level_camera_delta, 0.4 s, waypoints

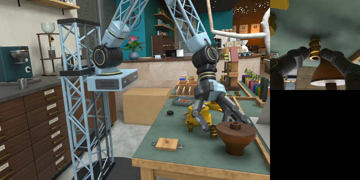R 269 303 692, -6 86 -50, 98 -4 -18, 22, tips 0 -24 175, 30 113 167, 0 22 177, -30 111 168. Camera 349, -1 21 98, 100 6 0

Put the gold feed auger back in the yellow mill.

R500436505500502500485t500513495i500487508m500480492r500492505
